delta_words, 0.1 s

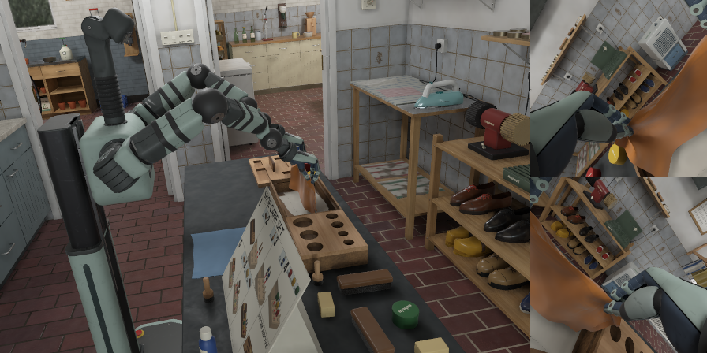R 106 568 1303, 16 99 3, 97 -17 15, 0, tips 13 32 106, 19 43 106, 5 43 106, -11 38 102. L 80 567 1478, 17 99 3, -97 17 -14, 0, tips 13 -33 106, 19 -44 106, 5 -43 106, -11 -39 103. Base. Camera 728, -3 39 92, 100 8 0

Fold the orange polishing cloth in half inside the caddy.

R right 13 up 5 away 4 tipright 2 open 1t504537479i496478489m500489493r500500500 L right 13 up 5 away 4 tipright 2t504463479i496522489m500511493r500500500 B500500500
